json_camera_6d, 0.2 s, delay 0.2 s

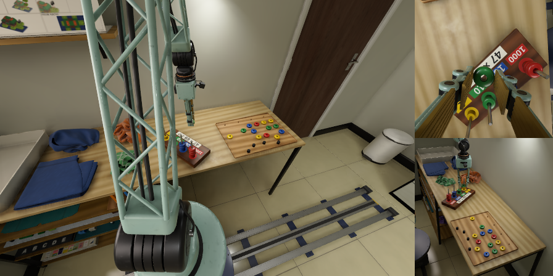R -94 -104 867, 2 71 70, -2 70 -71, 39. Base. Head -108 44. Camera 727, 0 -72 -69
{"arm": {"position": [-0.094, -0.104, 0.867], "rotation": [1.000, -0.003, -0.026, -0.017, 0.703, -0.711], "gripper": 0.039}, "base": [0.000, 0.000, 0.000], "head": [-1.883, 0.767]}

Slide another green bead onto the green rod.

{"arm": {"position": [-0.189, -0.093, 0.845], "rotation": [0.999, 0.027, -0.028, -0.039, 0.693, -0.720], "gripper": 0.030}, "base": [0.000, 0.000, 0.000], "head": [-1.882, 0.767]}
